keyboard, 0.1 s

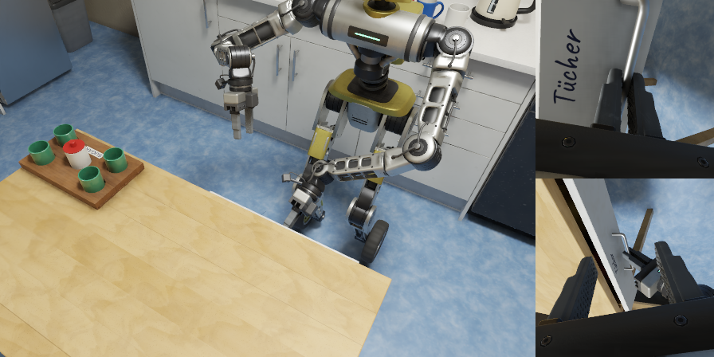R -63 770 920, 5 91 -41, 49 34 80, 55. L 59 986 731, -56 50 -66, 26 86 44, 8. Base. Camera 1691, 1 72 69, 100 -1 0

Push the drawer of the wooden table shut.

L> a2 s4 j1 x8
